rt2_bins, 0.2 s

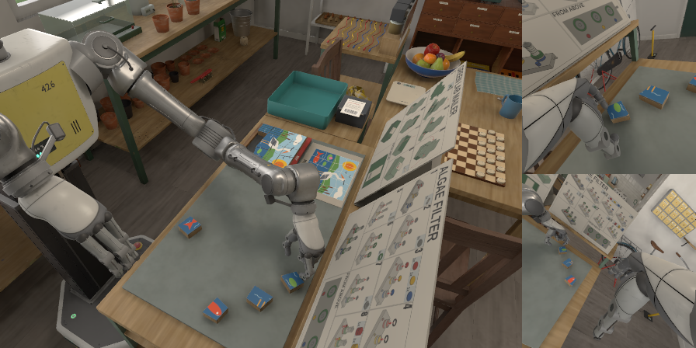R 487 -178 342, 0 0 -100, 100 0 0, 104, tips 9 -10 133, 25 112 135, 7 113 135, -11 113 131. L 753 103 52, -16 -22 -96, -83 56 1, 36, tips 13 -15 126, 16 -87 128, 7 -47 80, -11 -43 71. Base. Camera 874 -339 835, -32 63 -70, 89 46 1

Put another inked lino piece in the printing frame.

0 128 128 128 128 128 128 0 128 128 128 128 128 128 128 128 128 128 128 128 136 116 128 128 128 114 167 128 128 128 128 128 128 128 128 128 128 128 128 128 128 128
